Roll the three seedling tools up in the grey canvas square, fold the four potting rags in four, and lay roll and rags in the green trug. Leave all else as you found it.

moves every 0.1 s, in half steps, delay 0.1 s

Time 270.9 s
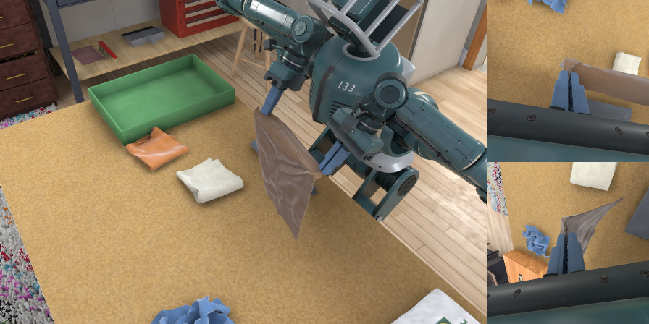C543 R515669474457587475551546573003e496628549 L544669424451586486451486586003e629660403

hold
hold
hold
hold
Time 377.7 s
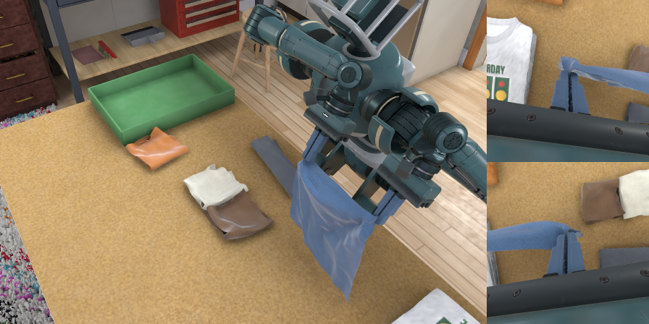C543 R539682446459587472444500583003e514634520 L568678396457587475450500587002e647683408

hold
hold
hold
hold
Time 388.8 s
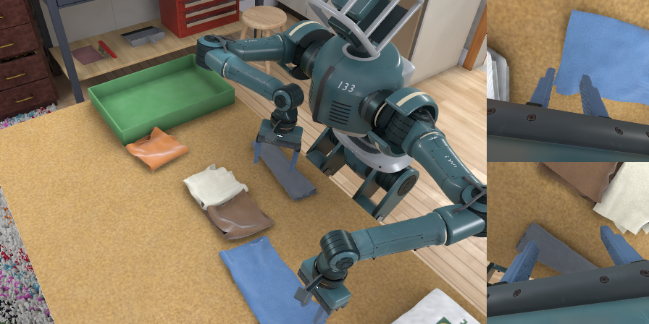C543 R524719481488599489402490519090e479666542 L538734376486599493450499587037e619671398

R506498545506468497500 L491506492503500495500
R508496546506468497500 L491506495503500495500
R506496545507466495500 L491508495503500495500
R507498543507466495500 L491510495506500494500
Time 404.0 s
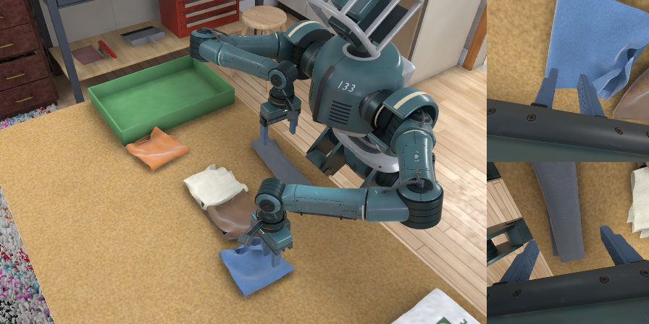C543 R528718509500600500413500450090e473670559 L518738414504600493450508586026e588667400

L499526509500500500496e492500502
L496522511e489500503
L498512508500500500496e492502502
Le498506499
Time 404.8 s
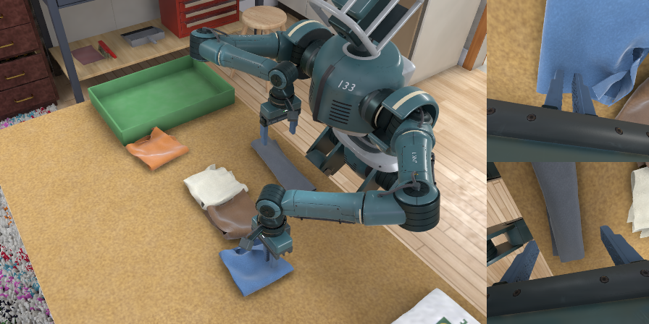C543 R528718509500600500413500450090e473670559 L518743416504600494450507586009e587669399

L490500524498500499497
L486500531
L488500532497500498497
L488502532
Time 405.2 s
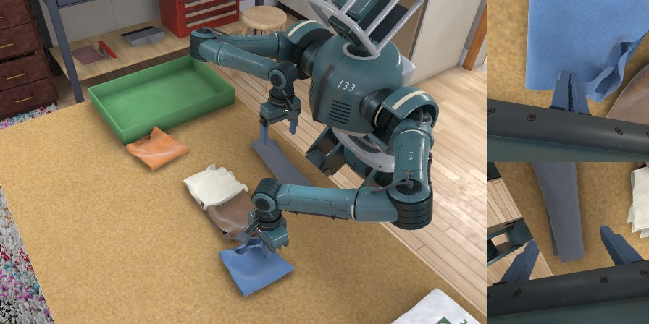C543 R528718509500600500413500450090e473670559 L516743422504600492450509586000e582669401

L488502532497500498500
L491502532497500498500
L491502532497500498500
L492504530497500498500e474492513
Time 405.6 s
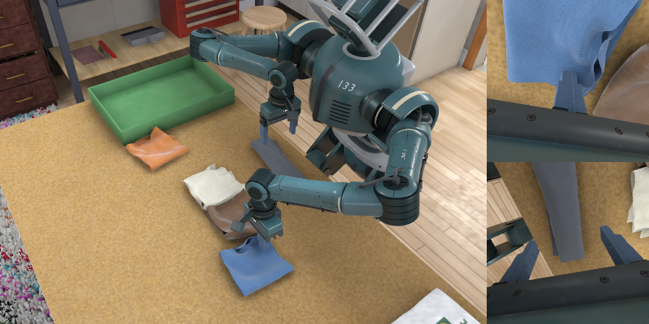C543 R528718509500600500413500450090e473669559 L514744428506599490450511586000e578668402

L492504530497500498500
L493502528
L492502525
L492502521
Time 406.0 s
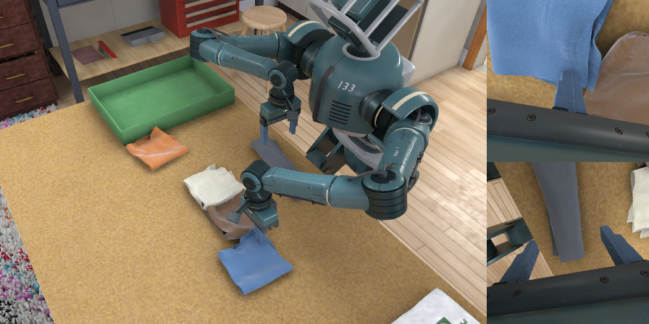C543 R528718509500600500413500450090e473670559 L512744436507599488450514586000e571667406

L494502518
L496494511
L498486508502500501500
L498474503503500502500
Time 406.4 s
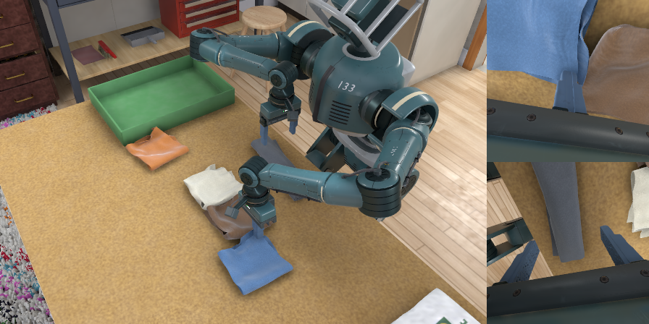C543 R528718509500600500413500450090e473670559 L511743438506599489450513586000e570667407

L499464502505500503500
L499470502
hold
L500498500
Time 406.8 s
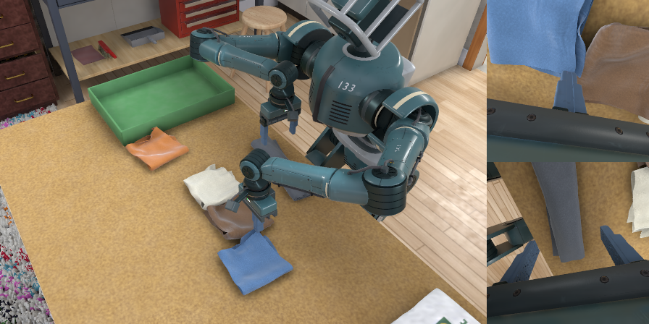C543 R528718509500600500413500450090e473670559 L511738439505599491450510586000e571665406

hold
E499500
E487501
E461505
E430508
E408511
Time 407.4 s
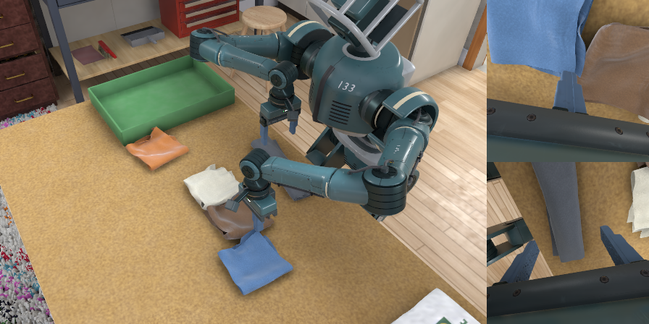C543 R528718509500600500413500450090e473670559 L511738439505599491450510586000e571665406

E405511
E426509
hold
hold
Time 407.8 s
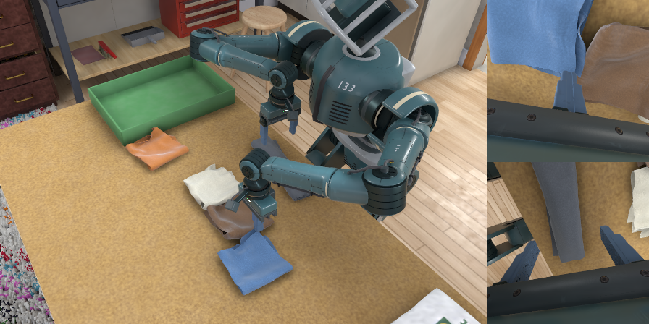C543 R528718509500600500413500450090e473670559 L511738439505599491450510586000e571665406

hold
hold
hold
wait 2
R506526492502502500500 L503488476502500500540
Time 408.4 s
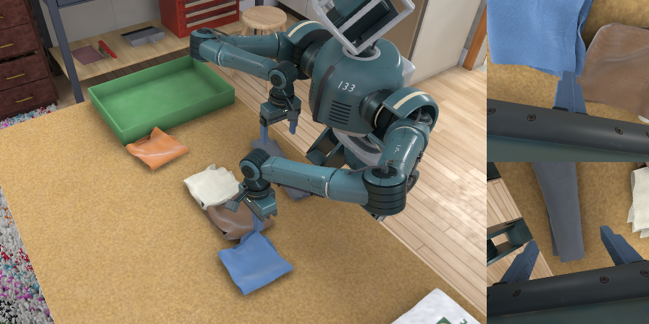C543 R528718509500600500413500450090e473670559 L511738439505599491450510586000e571665406

R512552486502504500500 L507478452506500502500
R512560484500504500500 L510478444506500504500
R512556486498504500500 L510482448506500504500
R510550488 L505486452506500502500
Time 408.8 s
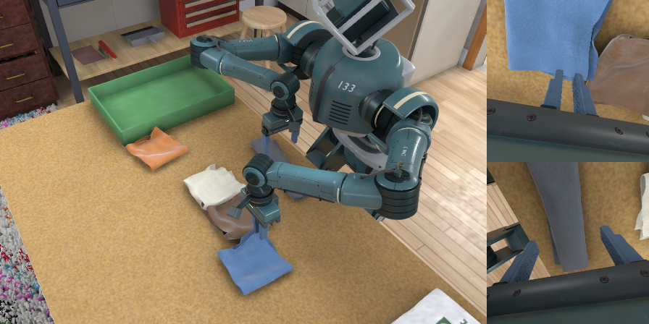C543 R531729506500600500412500452090e473676554 L512734429503600494450507586024e580665402

R508544490500504500500e502516486 L505492454506500502500
R504538492e502514490 L505498458504500502500e524500493
R502532494 L503500460504500502500
R504530496 L503500460504500504500
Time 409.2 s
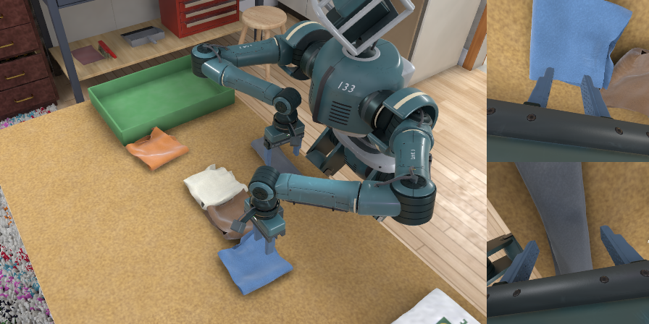C543 R532738504500600500411500454090e474680551 L514732419502600498450502587040e586666400

R504528498 L503504462
R502526498 L503506464502500502500
R500522498 L501510466504500502500
R502518498 L501514468504500502500
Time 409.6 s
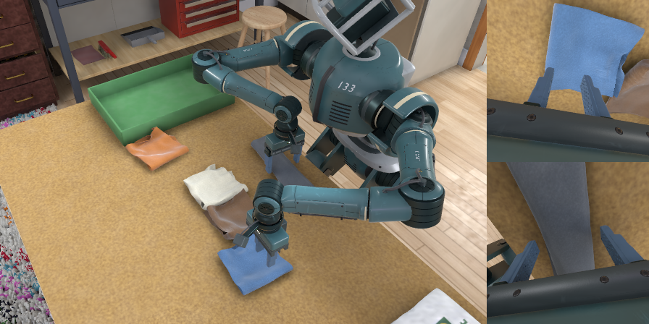C543 R533744503500600500411500454090e474684550 L514733411500600501450499587040e589668399

R502514498 L501516472504500502500
L500510484
hold
hold
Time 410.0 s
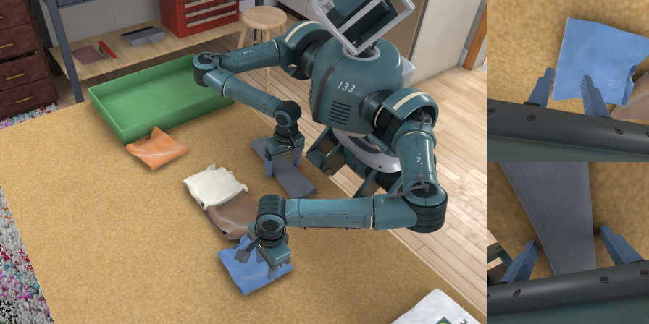C543 R533746503500600500411500454090e475685550 L514736406498600503450496587040e590669399

R500500500500500500497 L500500500
hold
R500500500500500500497
R500500502500500500497
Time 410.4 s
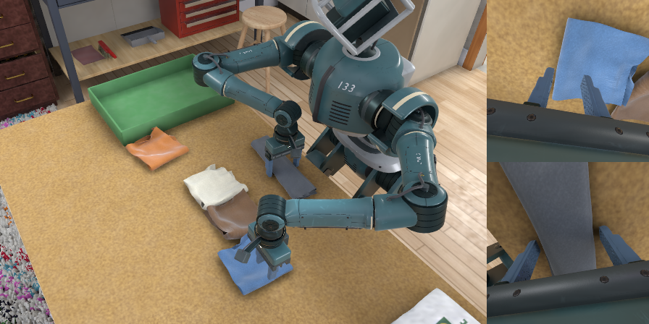C543 R533746503500600500411500454085e475685550 L514736406498600503450497587040e590669399

R500500502500500500497
R500500500500500500497
R500500500500500500497
R500500500500500500497
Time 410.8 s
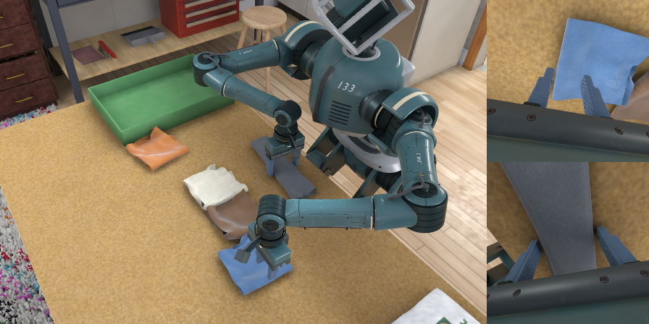C543 R533746503500600500411500454079e475685550 L514736406498600503450497587040e590669399

R500500500500500500497
R500500500500500500497
R500500500500500500497
R500500500500500500497
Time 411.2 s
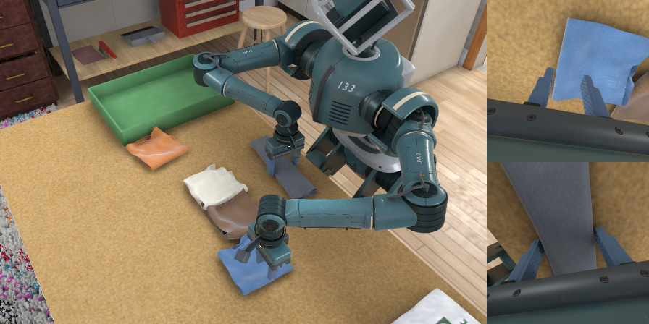C543 R533746503500600500411500454073e475685550 L514736406498600503450497587040e590669399

R500500500500500500497
R500500500500500500497
R500500500500500500497
R500500500500500500497
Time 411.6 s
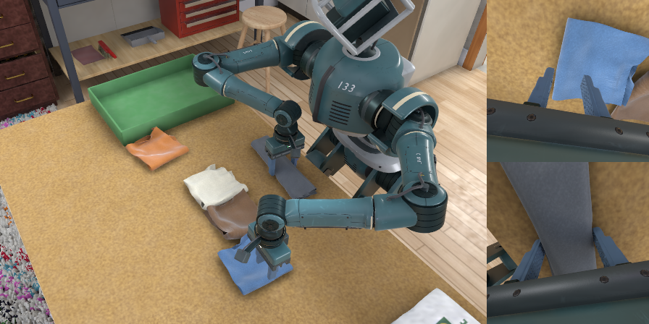C543 R533746503500600500411500454067e475685550 L514736406498600503450497587040e590669399

R500500500500500500497
R500500500500500500497
R500500500500500500497
R500500500500500500497
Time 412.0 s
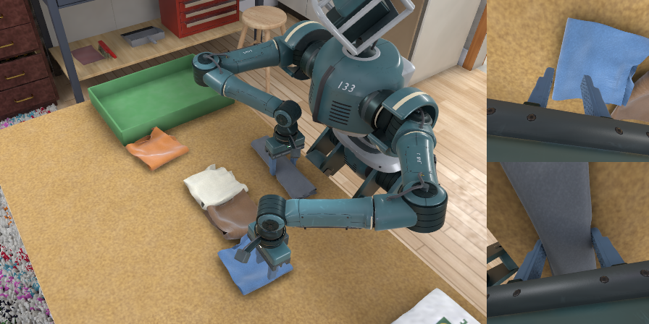C543 R533746503500600500411500454061e475685550 L514736406498600503450497587040e590669399

R500500500500500500497
R500500500500500500497
R500500500500500500497
R500500500500500500497
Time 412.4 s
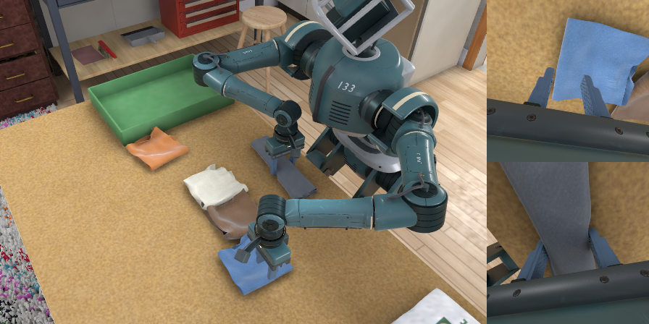C543 R533746503500600500411500454056e474685550 L514736406498600503450497587040e590669399

R500500500500500500497
hold
R500500500500500500497
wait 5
R502500500
hold
hold
hold
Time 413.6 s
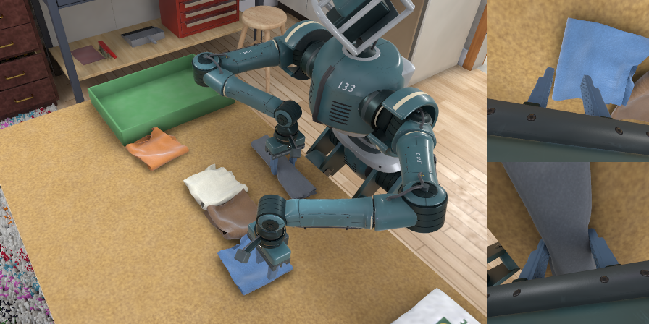C543 R533746503500600500411500454054e475685550 L514736406498600503450497587040e590669399

R502500502
hold
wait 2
R500488500
R500476500
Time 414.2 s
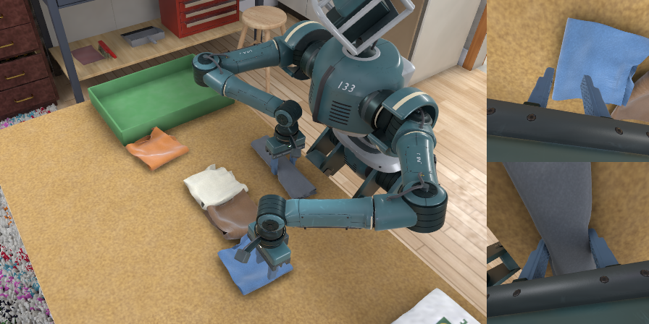C543 R534746503500600500411500454054e475685550 L514736406498600503450497587040e590669399

R498468498
R498464498
R496460500
R494458500500502500500
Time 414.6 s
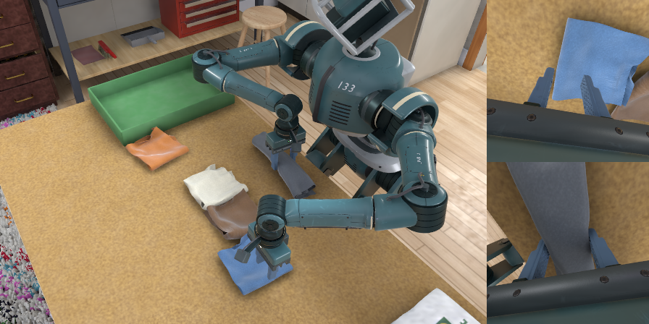C543 R533740503500600500411500454054e474682550 L514736406498600503450497587040e590669399

R494456500500504500500
R492454502500506500500
R490450506
R488446506500504500500
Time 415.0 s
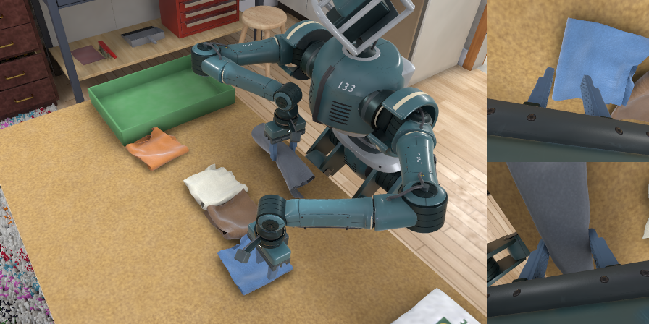C543 R532730503500600500410500456054e474676552 L514736406498600503450497587040e590669399

R486442506500504500500
R486438508500504500500
R484436508500504500500
R484438508500504500500
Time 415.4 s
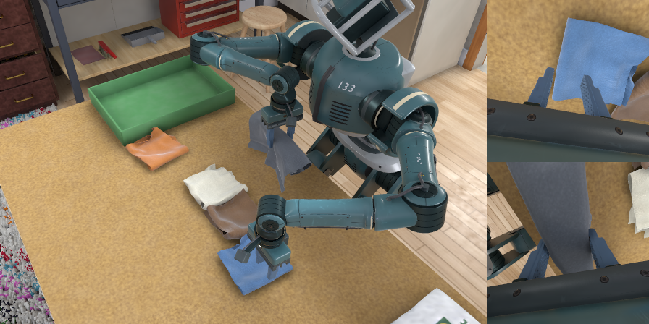C543 R529718505500600500409500459054e473669556 L514736406498600503450497587040e590669399

R490462506
R496486502
hold
hold
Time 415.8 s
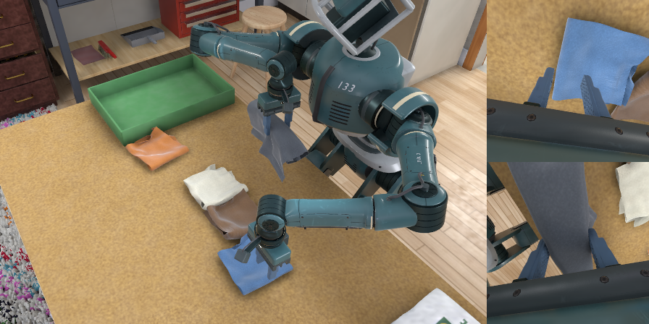C543 R527709506500600500408500461054e474665559 L514736406498600503450497587040e590669399

hold
hold
R500502500
R500502498
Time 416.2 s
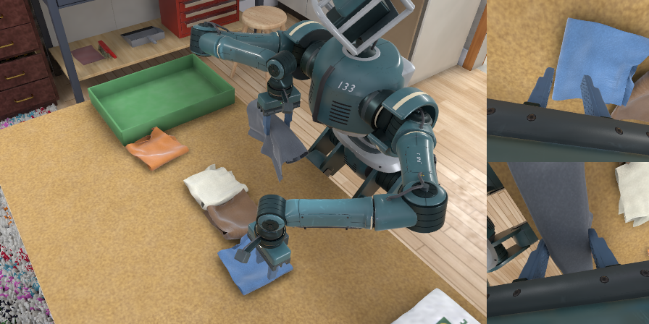C543 R527709506500600500408500461054e474665559 L514736406498600503450497587040e590669399

hold
hold
hold
hold
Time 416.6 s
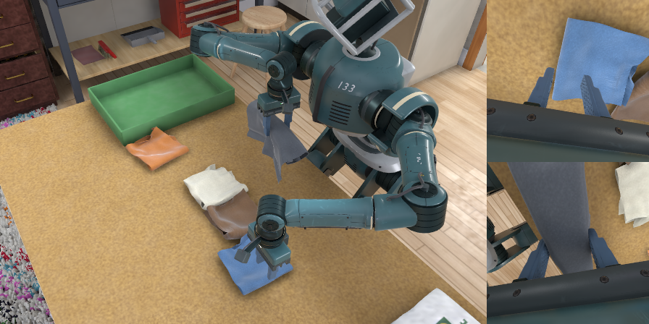C543 R527710506500600500408500461054e474665559 L514736406498600503450497587040e590669399

hold
hold
hold
hold
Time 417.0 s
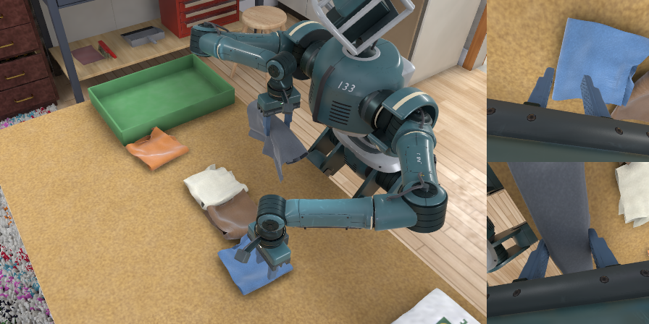C543 R527710506500600500408500461054e474665559 L514736406498600503450497587040e590669399

hold
hold
hold
hold
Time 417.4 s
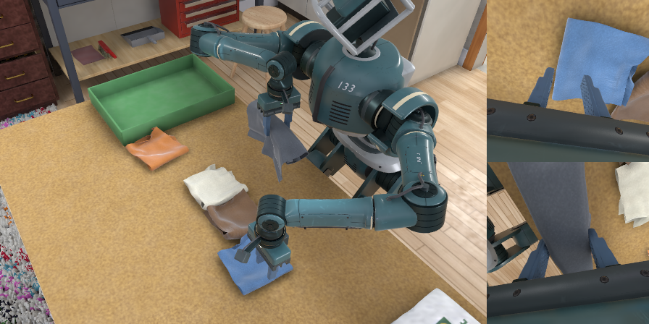C543 R527710506500600500408500461054e474665559 L514736406498600503450497587040e590669399

hold
hold
hold
hold
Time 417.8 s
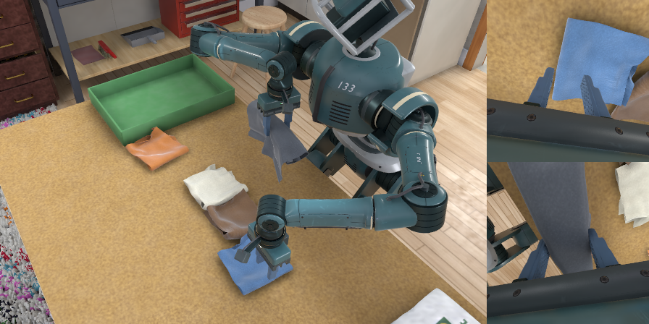C543 R527710506500600500408500461054e474665559 L514736406498600503450497587040e590669399

hold
hold
hold
hold
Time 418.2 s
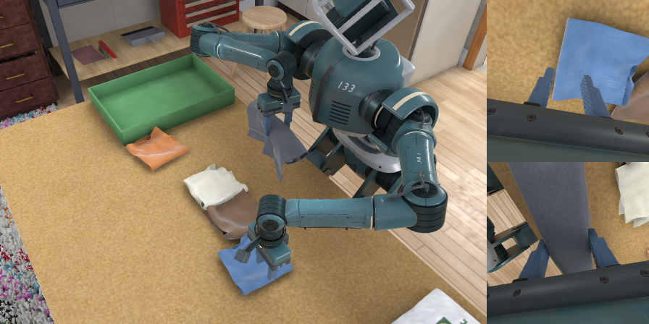C543 R527710506500600500408500461054e474665559 L514736406498600503450497587040e590669399

hold
hold
hold
R483494520500510500500
R465488537500520500500
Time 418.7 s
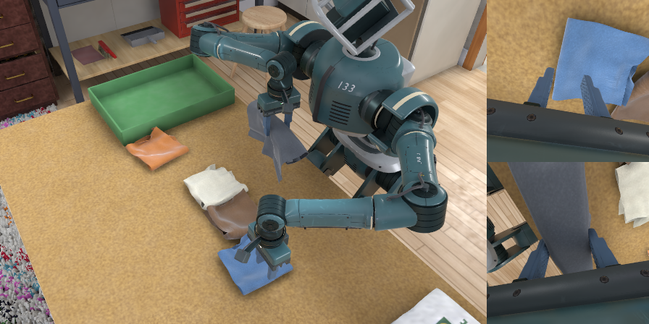C543 R525709507500600500407500463054e473665561 L514736406498600503450497587040e590669399

R455486545500524500500
R455488543500524500500
R455488543500524500500e502496576
R453490545500524500500
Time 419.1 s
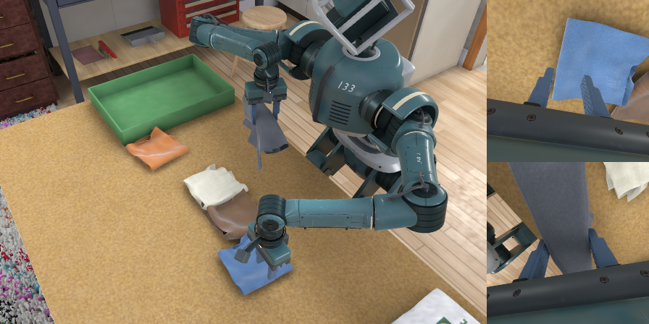C543 R515706517500600500402500481054e472665578 L514736406498600503450497587040e590669399

R451490545500524500500
R451492545502524500500
R451492545502524500500
R449494545500522500500
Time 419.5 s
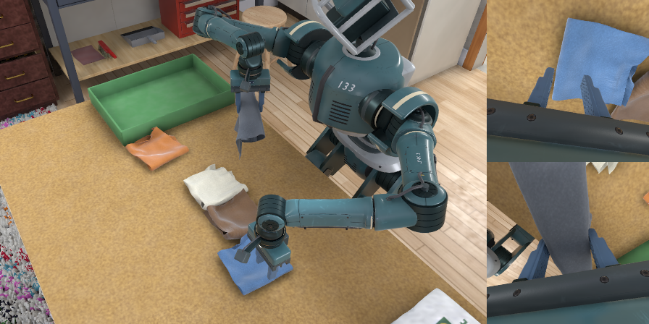C543 R506705526500600500400500497054e474667590 L514736406498600503450497587040e590669399

R447496544500522500500
R447498544500524502500
R445498546500526502500
R443498546500526500500
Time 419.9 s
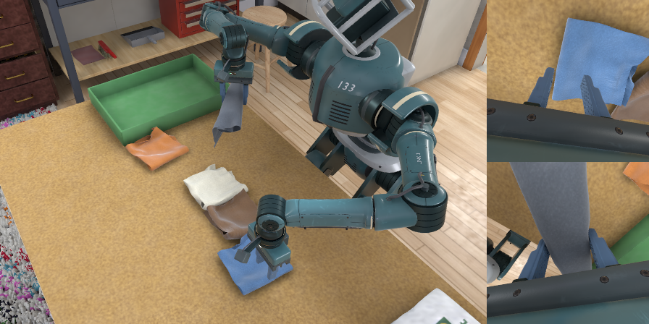C543 R494704535500600500401500515054e478670605 L514736406498600503450497587040e590669399

R441500548500526500500
R439500550502526500500
R437500550502526500500
R437500548500526500500
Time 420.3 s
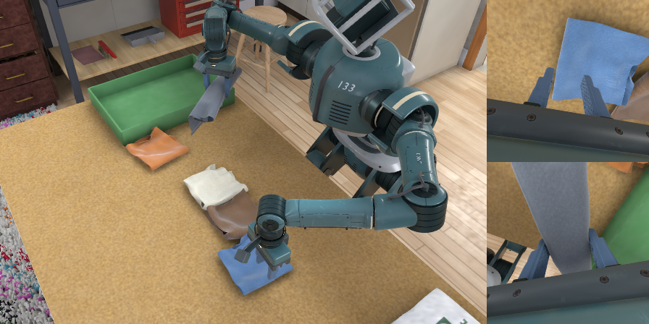C543 R479704548501600500407501537054e486673619 L514736406498600503450497587040e590669399

R435502548500528502500
R435502548500528502500
R437502548500526500500
R439500546500526500500
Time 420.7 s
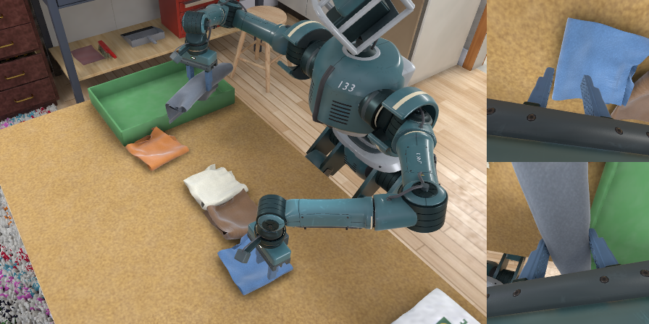C543 R466705557501600500415501553054e490675623 L514736406498600503450497587040e590669399

R441500544502526502500
R443502540502526502500e508498508
R445504538500522500500e506498506
R447506538500516500500e504500504
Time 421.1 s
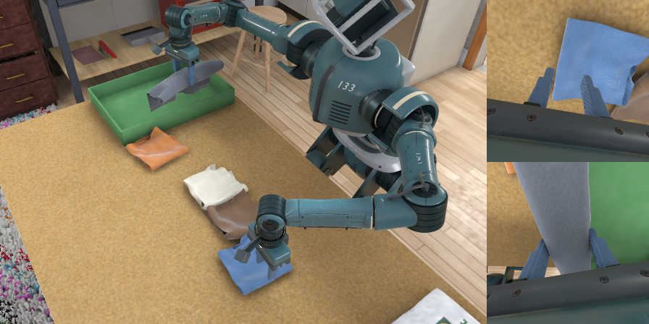C543 R452705568501600500428501570054e492675626 L514736406498600503450497587040e590669399

R449510539500514502500e502500502
R451512537500514502500
R453516535500514502500
R453518531500514500500
